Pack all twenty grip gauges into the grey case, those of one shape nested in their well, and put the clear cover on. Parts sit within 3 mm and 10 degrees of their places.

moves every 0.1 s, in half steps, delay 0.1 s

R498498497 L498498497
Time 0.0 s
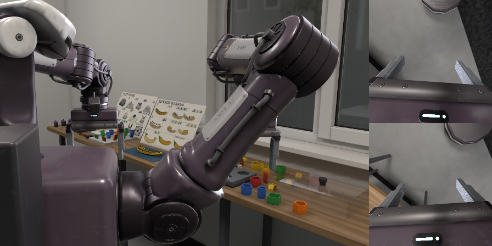C511 R537565458500600500401500486110e537499383 L444565477500600500401500486110e394490406

R498496497 L498496497
R499488498e501490504 L499490498e502492503
R499478498e501480504 L499480498e504482505
R498470497e502472503 L498472497e502472503
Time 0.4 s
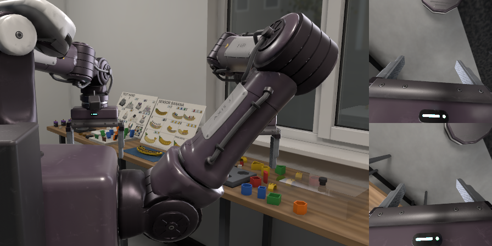C511 R537564458500600500401500486110e537498383 L444564477500600500401500486110e394490406

R498464497e502464503 L498464497e502466503
R498456497e498458504 L498454497e502460503
R499448498e494454505 L498448497e504460502
R499450498e496456505 L499450498e506460501
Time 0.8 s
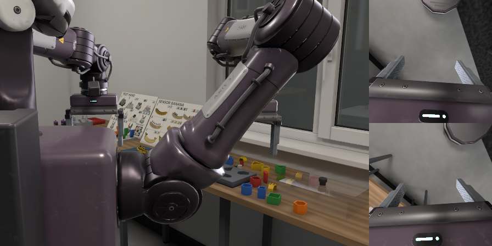C511 R537555458500600500401500486110e537490383 L444555477500600500401500486110e394482406

R498454497e498458504 L499454498e504460502
R498456497e501458504 L498458497e502462503
R498456497e501460504 L498458497e502462503
R498460497e501460504 L498460497e502462503
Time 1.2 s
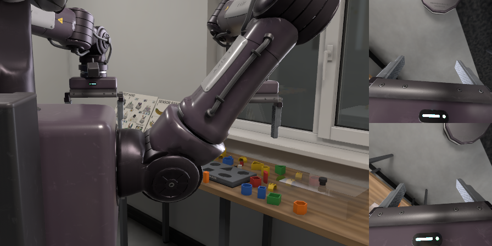C511 R537545458500600500401500486110e536480383 L444545477500600500401500486110e394473405

R499460498e501460504 L498460497e502462503
R499460498e501460504 L498460497e502462503
R498458497e501460504 L499458498e502462503
R498458497e501460504 L499458498e504462505
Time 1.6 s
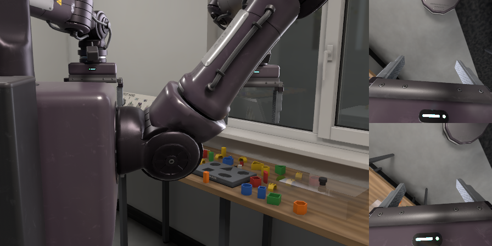C511 R537536458500600500401500486110e536471383 L444536477500600500401500486110e394464405

R498456497e501460504 L498458497e502462503
R498458497e501460504 L498460497e502462503
R498458497e501460504 L498458497e502462503
R498460497e501460504 L498460497e502462503
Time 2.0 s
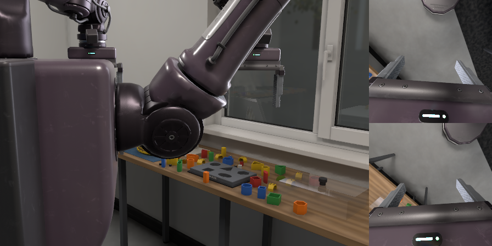C511 R537527458500600500401500486110e536462383 L444527477500600500401500486110e394455405

R499460498e501460504 L498460497e502462503
R499460498e501460504 L498460497e502462503
R498460497e501460504 L498460497e502462503
R498458497e501460504 L498458497e502462503
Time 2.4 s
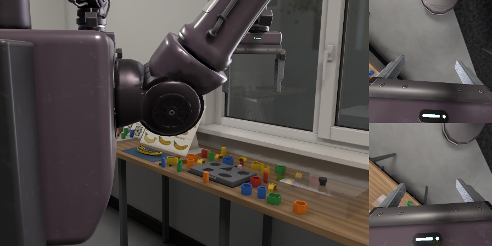C511 R537518458500600500401500486110e536453383 L444518477500600500401500486110e394446405

R498458497e501460504 L498458497e504462505
R498458497e501458504 L499458498e504462505
R498458497e501458504 L499458498e505462504
R498458497e501460504 L498460497e502462503
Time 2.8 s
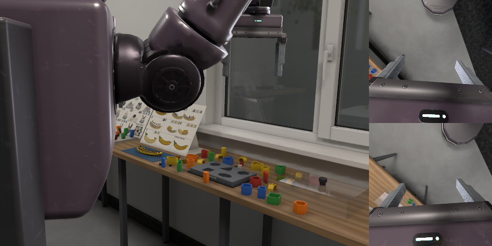C511 R537509458500600500401500486110e536444383 L444509478500600500401500486110e394437405

R498464497e504462505 L498466497e501462504
R498472497e508468504 L498474497e500464507
R498482497e506480505 L496482498e502478506
hold
